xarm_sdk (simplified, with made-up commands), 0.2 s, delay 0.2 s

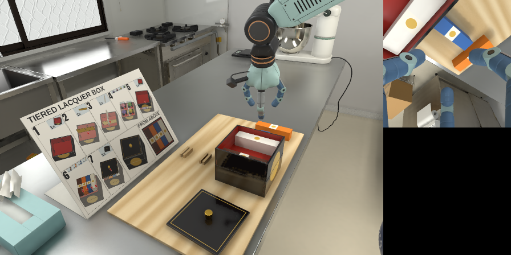R 387 -174 196, -4 -26 -96, 6 -96 26, 58, tips 0 -37 147, 32 18 147, -32 19 147. Base. Camera 317 577 553, 32 -80 -50, -94 -35 -4
arm.set_servo_cartesian([387.3, -174.4, 196.5, 164.9, 3.1, 2.9])
arm.set_gripper_position(349)
arm.move_thumb(0.0, -37.0, 146.7)
arm.move_index(32.2, 18.3, 146.8)
arm.move_middle(-32.4, 18.8, 146.5)
base.move(0.0, 0.0, 0.0)

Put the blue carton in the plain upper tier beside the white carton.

arm.set_servo_cartesian([392.4, -215.2, 221.7, 175.9, -0.9, -25.5])
arm.set_gripper_position(348)
arm.move_thumb(0.0, -37.0, 146.6)
arm.move_index(32.3, 18.5, 146.8)
arm.move_middle(-32.8, 18.7, 147.0)
base.move(-0.1, 0.0, 0.0)
